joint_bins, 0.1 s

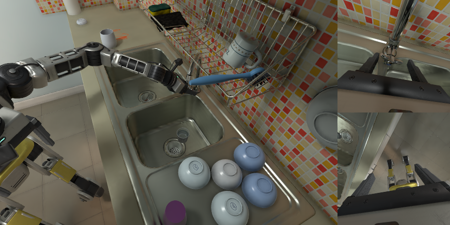R joints 129 13 -90 91 -52 96 -99, 341 12 1151, 0 0 -100, 0 -100 0, 110. L joints 58 73 -64 77 39 -52 67, 549 616 918, 57 51 -64, 71 -70 7, 78. Torso joints 377. Camera 688 -42 1524, -23 60 -76, 94 35 -1

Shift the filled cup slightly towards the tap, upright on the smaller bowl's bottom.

128 128 128 128 128 128 128 255 128 129 128 130 128 127 129 181 128
